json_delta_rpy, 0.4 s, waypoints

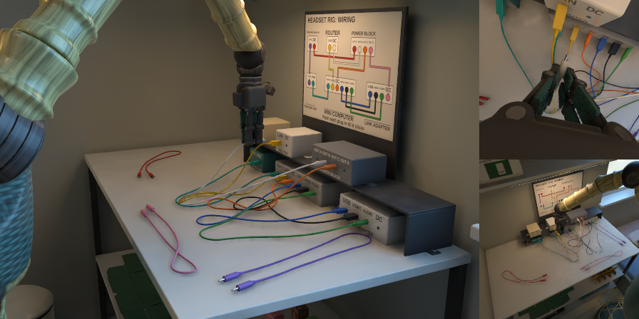R 813 -60 157, 3 0 -100, -36 -93 -1, 10. Camera -193 -1020 464, 68 68 -26, 71 -71 -1

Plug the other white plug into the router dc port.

{"arm": {"position": {"x": 22.7, "y": -24.7, "z": -14.9}, "rotation": {"roll": -0.8, "pitch": -0.1, "yaw": -0.2}, "grip": 0.05}}
